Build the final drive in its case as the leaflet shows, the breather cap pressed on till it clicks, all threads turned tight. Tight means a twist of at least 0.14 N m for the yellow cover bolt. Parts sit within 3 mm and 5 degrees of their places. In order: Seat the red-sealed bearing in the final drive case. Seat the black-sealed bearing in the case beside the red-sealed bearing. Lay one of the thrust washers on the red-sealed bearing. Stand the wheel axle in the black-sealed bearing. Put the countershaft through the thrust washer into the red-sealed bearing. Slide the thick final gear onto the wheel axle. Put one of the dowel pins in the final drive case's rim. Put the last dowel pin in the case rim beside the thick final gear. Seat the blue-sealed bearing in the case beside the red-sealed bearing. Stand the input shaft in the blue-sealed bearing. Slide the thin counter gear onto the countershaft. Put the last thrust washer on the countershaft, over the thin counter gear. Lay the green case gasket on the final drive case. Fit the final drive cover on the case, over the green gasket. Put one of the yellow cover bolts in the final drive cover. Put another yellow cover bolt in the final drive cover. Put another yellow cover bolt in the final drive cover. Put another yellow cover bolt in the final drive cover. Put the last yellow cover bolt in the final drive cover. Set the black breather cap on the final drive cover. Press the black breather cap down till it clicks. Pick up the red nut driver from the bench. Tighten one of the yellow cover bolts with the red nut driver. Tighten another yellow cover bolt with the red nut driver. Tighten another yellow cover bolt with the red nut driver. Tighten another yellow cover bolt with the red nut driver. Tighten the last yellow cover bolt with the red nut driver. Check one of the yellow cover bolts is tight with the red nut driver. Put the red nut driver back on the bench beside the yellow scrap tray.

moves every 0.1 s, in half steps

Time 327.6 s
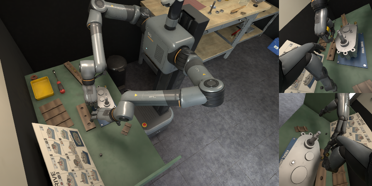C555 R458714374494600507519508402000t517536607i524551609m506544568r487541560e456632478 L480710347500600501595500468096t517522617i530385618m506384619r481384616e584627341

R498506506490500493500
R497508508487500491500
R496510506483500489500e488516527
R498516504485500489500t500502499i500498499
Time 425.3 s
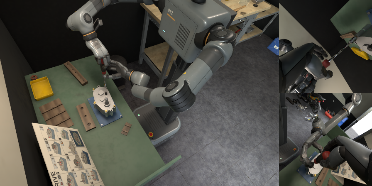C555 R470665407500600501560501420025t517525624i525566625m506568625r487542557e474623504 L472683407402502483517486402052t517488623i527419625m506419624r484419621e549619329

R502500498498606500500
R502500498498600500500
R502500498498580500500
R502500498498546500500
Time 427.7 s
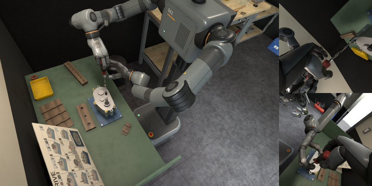C555 R470666407501600500559500419033t517522624i526571625m506571625r487540566e485649500 L472683407402502482517486402052t517488623i527419625m506419624r484419621e549619329

R500500498500388498500
R500498498500388500500e445432436
R500498500500390500500e438402443
R498498502502394500500e448398444
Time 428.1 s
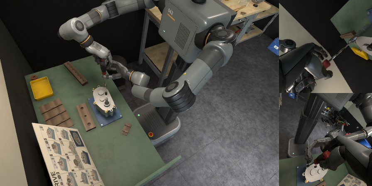C555 R470665407501600500599499490033t517522624i526571625m506571625r487540567e474636486 L472683407402502482517486402052t517488623i527419625m506419624r484419621e549619329

R498500502500412500500e466420449
R498500500500436500500t500504500i500498500m500496500e479440460
R500500500500464500500t500506500i500495500m500494500
Rt500506500m500494500
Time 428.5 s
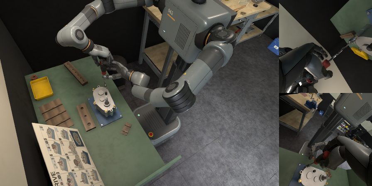C555 R470665406501600500595499530028t517524624i525569625m506569626r487540567e469623477 L472683406402502482517486402052t517488623i527419625m506419624r484419621e549619329

R500500502500498500500t500501499i500497500m500499499
R500500502t500508498i500498499m500496498
Rt501514496i500495498m500493497r500500497
R500498498500504500500t502519495i499493498m500491497
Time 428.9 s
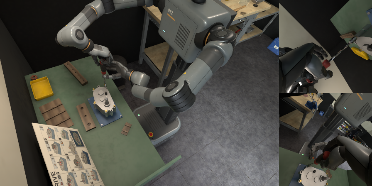C555 R470665407501600500595499530027t517525624i525568624m506568625r487540565e469623477 L472683407402502483517486402052t517488623i527419625m506419624r484419621e549619329

R502498498500522500500r500500497e497486518
R502500500500544502500r500500497
R502500504500574502500t501516496r500500497
R502500504500598500500r500500497
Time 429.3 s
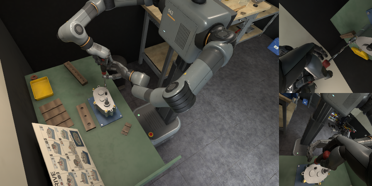C555 R470665406500600501599500489026t517526623i525568624m506568625r487541561e469622484 L472683406402502483517486402052t517488623i527419625m506419624r484419621e549619329

R500500504500610500500
R500500502500612500500r500500497
R502500500498612500500
R502500498498612500500
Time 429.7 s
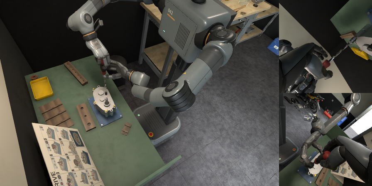C555 R470666407501600501558501419026t516525623i525568624m506568625r487541558e474621505 L472683407402502483517486402052t517488623i527419625m506419624r484419621e549619329

R502498498500606500500r500501498
R502498500500600500500
R502498500498576502500
R502498498498542502500t502517496r500502499
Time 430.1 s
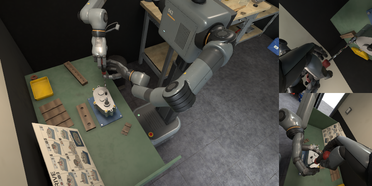C555 R471665407501600500498500400026t516525623i525568624m506568625r487542557e478612517 L472683407402502483517486402052t517488623i527419625m506419624r484419621e549619329

R509500493500518500500e502520498
R517500485500506502500e511598485
R504498494500512502500e536662479
R489498507500520500500e556668470
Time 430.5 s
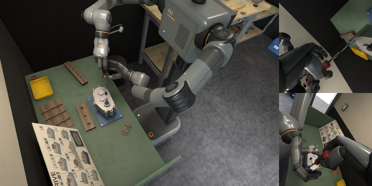C555 R472666405501600500488500401026t517526624i525568625m506568625r486543556e482631515 L472683407402502482517486402052t517488623i527419625m506419624r484419621e549619329

R489498509500520500500e561642456
R493498508502516500500e551604456
R498500504502510500500e528554472
hold
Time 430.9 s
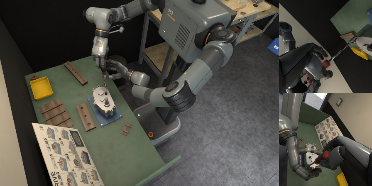C555 R471666406502600500478500402026t517526624i525568625m506568625r486543556e493653508 L472683407402502483517486402052t517488623i527419625m506419624r484419621e549619329

hold
hold
hold
Rt502514496m500492497
Rt501506499i500497499m500497499
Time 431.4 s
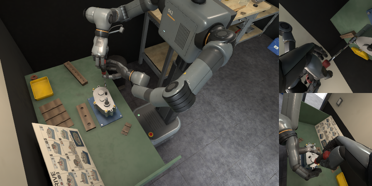C555 R471666406501600500479501402026t517526624i525568625m506568625r486543556e492653507 L472683407402502483517486402052t517488623i527419625m506419624r484419621e549619329

R500500500t500499500i500501500m500501500
hold
Rt500499500i500502500m500502500
Rt500498500i500502500m500502500
Ri500502500m500502500
hold
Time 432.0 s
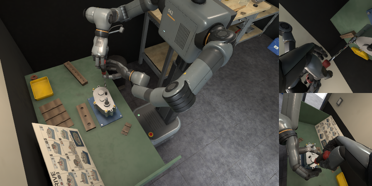C555 R471666406501600501479501402032t517522624i526571625m506571625r486543556e492653507 L472683407402502482517486402052t517488623i527419625m506419624r484419621e549619329

R500498500r500498504
R500498500500482500500r500499505
R500500502500456500500r500499505
R500502502500428500500r500499506
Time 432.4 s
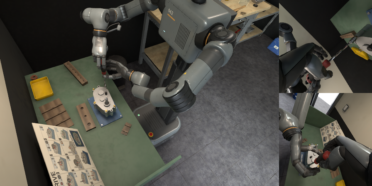C555 R471666407501600501501501400033t517522624i526572625m506572625r487542561e491653507 L472683407402502482517486402052t517488623i527419625m506419624r484419621e549619329

R498500502500404500500m500499499r500499505e471488460
R498500500500392498500r500499504
R498500498500390498500r500499502
R500500498500388500500
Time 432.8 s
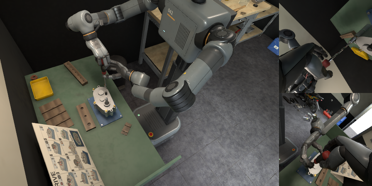C555 R470666407501600501565500424033t517522624i526572625m506571624r487540566e483648495 L472683407402502482517486402052t517488623i527419625m506419624r484419621e549619329

R502500498500388500500r500500501e440428441
R500500500500388500500e434396449
R496498502500392500500e444388446
R496498502500410498500e464408449
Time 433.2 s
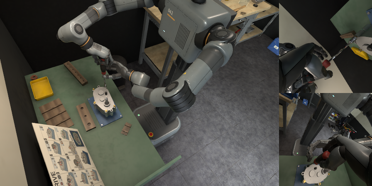C555 R470665407501600500600499499033t517522624i526572625m506571624r487540567e471630483 L472683407402502482517486402052t517488623i527419625m506419624r484419621e549619329

R498500502500432500500t500502500i500498500m500499500e479436460
R500500502500460500500t500506500i500495500m500496500
hold
Rt500505500i500495500m500496500
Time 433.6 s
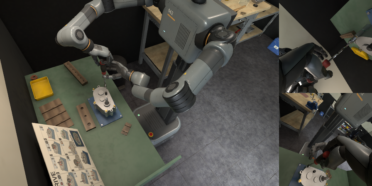C555 R470665407501600500595499531026t517525624i525568625m506568624r487540567e468621477 L472683407402502482517486402052t517488623i527419625m506419624r484419621e549619329

Rt500501500i500499500m500499500
Rt501508498i500496499m500498499r500500499
Rt501514496i500494498m500495498r500500497
Rt502517495i499492498m500493498
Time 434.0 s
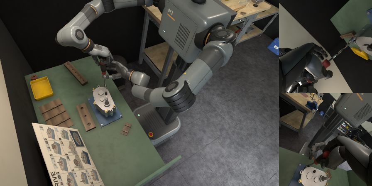C555 R470665407501600501595499531024t517527623i525568625m506567624r487540565e468621477 L472683407402502483517486402052t517488623i527419625m506419624r484419621e549619329

Rm500493498r500500497
Ri499491498m500492498r500500497
R500500500r500500497e504516496
Rr500500497e506526494
R502500500500514500500
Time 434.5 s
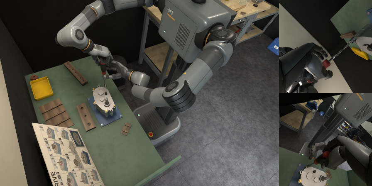C555 R470665407501600500595499531023t517527623i525567625m506567624r487540561e469624477 L472683407402502483517486402052t517488623i527419625m506419624r484419621e549619329

R502500500500538502500r500501497
R500500500500566502500e508520549
R500500502500592500500
R502500504500606500500r500501498
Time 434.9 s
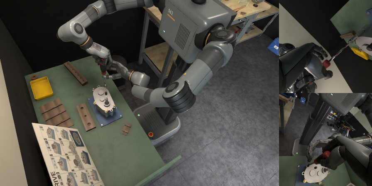C555 R470665406501600501599500485023t517527623i525567625m506567624r487541558e471628486 L472683406402502483517486402052t517488623i527419625m506419624r484419621e549619329

R502500502500610500500
R502500500500612500500
R502500500500612500500
R502500498498608502500e532482581
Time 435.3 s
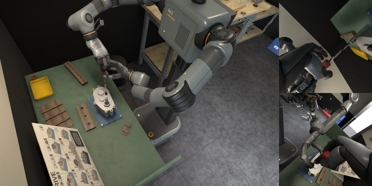C555 R470665407501600502555501416023t517527623i525567625m506567624r486542557e476628507 L472683407402502483517486402052t517488623i527419625m506419624r484419621e549619329

R502500498498604502500
R502500500498586500500
R502500498498554500500
R506500494500528500500e512538499
